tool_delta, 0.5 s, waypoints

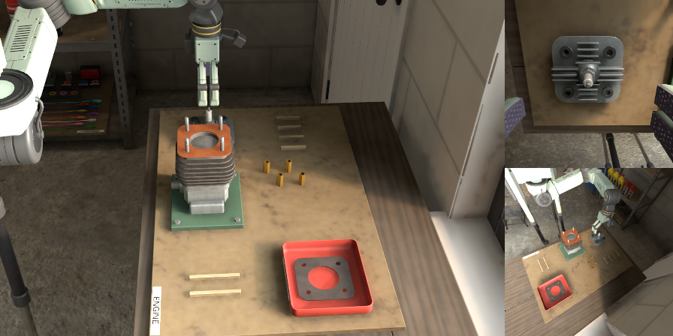R -88 857 1308, -1 100 -1, 8 -1 -100, 118. Base. Camera 1005, 1 64 77, 100 -2 0

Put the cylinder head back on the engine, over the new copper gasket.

R500500519500500500500 B500500500
